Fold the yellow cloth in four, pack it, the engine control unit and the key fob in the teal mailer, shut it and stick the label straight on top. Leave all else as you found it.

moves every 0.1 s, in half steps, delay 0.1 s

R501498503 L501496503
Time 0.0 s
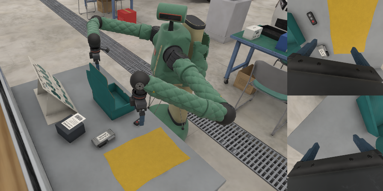C539 R420698572500600500526500403110e401657697 L498682433500600500526500403110e612681444

R501494503 L501494503
R502488501e499496490 L502488504e494488498
R503478502e499486490 L503478502e496478499
R503470502e498476492 L503470502e494470498
R502462504e498470492 L502460504e494462498
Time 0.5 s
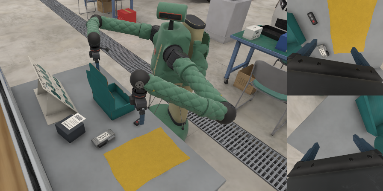C539 R420695572500600500526500403110e401655696 L498679433500600500526500403110e612679444

R501454503e499462490 L501452503e492454497
R501448503e499460490 L501446503e489454495
R501446503e499458490 L501446503e489454495
R502448501e499458490 L501448503e492452497
R503454502e499462490 L502454504e492454497
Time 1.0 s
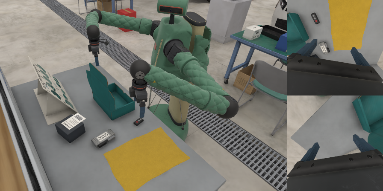C539 R420683572500600500526500403110e401644697 L498667433500600500526500403110e611669444

R502458504e499466490 L502456504e492458497
R501462503e498470492 L502460504e492462497
R501460503e498468489 L501458503e494460498
R501458503e498464489 L502456501e494454498
R502454504e499460490 L503452502e494450498
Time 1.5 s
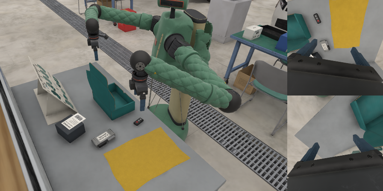C539 R420674572500600500526500403110e401633697 L498657433500600500526500403110e611658444

R503454502e499462490 L502454504e494454498
R503456502e499466490 L502458504e492458497
R501460503e498468489 L501460503e492460497
R501460503e499466490 L501458503e492458497
R501460503e499466490 L501456503e492458497
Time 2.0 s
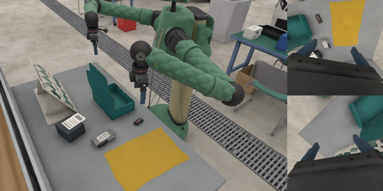C539 R420663572500600500526500403110e401622697 L498647433500600500526500403110e611647444

R502462504e499470490 L502462504e492462497
R502468504e498474489 L502466504e494466498
R503458502e498466489 L502456504e492458497
R502452501e498460489 L502450504e492452497
R502448504e499456490 L502448504e492448497
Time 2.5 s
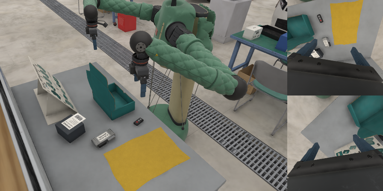C539 R420652572500600500526500403110e401613697 L498636433500600500526500403110e611638444

R502456504e499462490 L502454504e494452498
R502458504e498466489 L501456503e492456497
R501456503e499464487 L501456503e491456496
R501452503e499460487 L501452503e492454497
R503454502e498460489 L502454504e492452497
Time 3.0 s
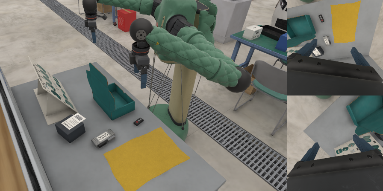C539 R419641572500600500526500403110e401601697 L498624433500600500526500403110e611626444

R503454502e498462489 L503452502e494452498
R502456504e498460489 L502454504e494448498
R502464504e498464489 L502462504e497452498
R501474503e498476489 L502472504e496464495
R501482503e499490487 L501482503e492478497
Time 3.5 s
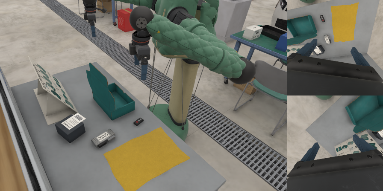C539 R420631572500600500526500403110e401590697 L498614433500600500526500403110e612614444

L501490503
hold
hold
hold
hold
hold
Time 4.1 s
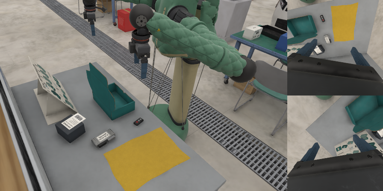C539 R420630572500600500526500403110e401588697 L498613433500600500526500403110e612612444

B499503501
B497509503
B495515505
B493520507
B491525509
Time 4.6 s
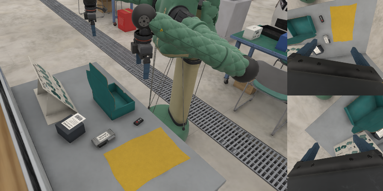C539 R422630569500600500527500404110e402588692 L502613430500600500526500404110e616612442

B490530510
B488535511
B486539513
B485542514
B485544515
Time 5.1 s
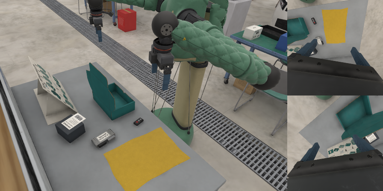C539 R435630548500600500530500405110e410588671 L520613412500600500530500405110e633612429

B484546516
B483548517
B483548517
B484548517
L502496504 B484545516
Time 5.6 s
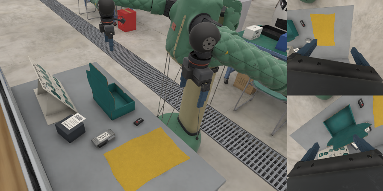C539 R455629519500600500536500407110e423588641 L548613389500600500536500407110e660612412

B485544515
B486540514
B487537513
B489533511
B490529510
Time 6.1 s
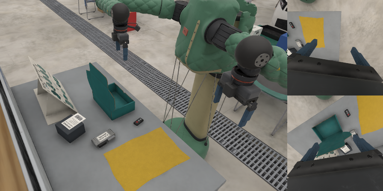C539 R474629494500600500541500409110e436588615 L574613369500600500541500409110e684612398

B492523508
B494517506
B496511504
hold
hold
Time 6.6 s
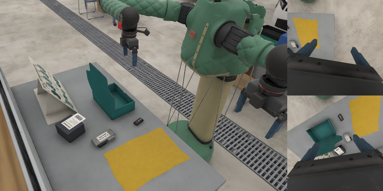C539 R485629482500600500543500410110e443588602 L588613359500600500543500410110e697612392

hold
hold
R506496499
hold
hold
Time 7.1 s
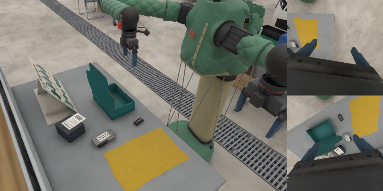C539 R485629482500600500543500410110e444588601 L588613360500600500543500410110e698612392

hold
hold
hold
hold
hold
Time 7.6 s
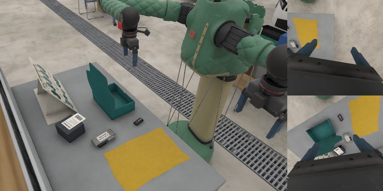C539 R485629482500600500543500410110e444588601 L588613360500600500543500410110e698612392

L503498502
L502500504
L499504504
L498506503500498500500
L498510503
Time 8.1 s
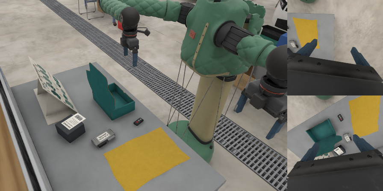C539 R485629482500600500543500410110e444588601 L588614359500600500543500410110e698612392

L498512503500498500500e489508495
L498516503500496500500e487512494
L496518502e487510494
L496524502500496500500e489506495
L495526504e493508496
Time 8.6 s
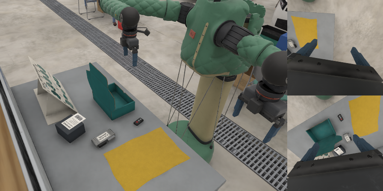C539 R485629482500600500543500410110e444588601 L587618359500600500546500411110e698615392

L494528506498496499500e489508495
L491530506498496499500e487512494
L488528507500496500500e487512494
L490536508500496500500e489516495
L488534507500496500500e487514494
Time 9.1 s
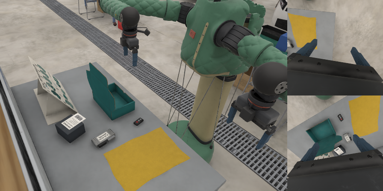C539 R485629482500600500543500410110e444588601 L585627360501600500549500413110e697620392

L487536508e487512494
L486538510500496500500e487512494
L482538512e487514494
L481538514e487514494
L480538513502498501500e485512493
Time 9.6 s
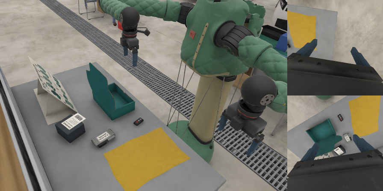C539 R485629482500600500543500410110e444588601 L581638361501600500552500414110e695625392

L480536513e485514493
L480534516500498500500e479514491
L479536517e479512491
L477534516499498502500e485508493
L476532518e484504492
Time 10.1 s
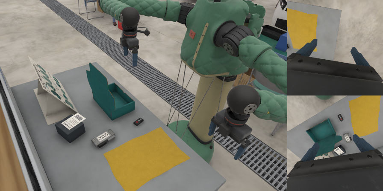C539 R485629482500600500543500410110e444588601 L575648364501600501553500415110e692632391

L478528519e478506490
L479526517e482504491
L479526517e482502491
L481524519e482500491
L482520517e482500491
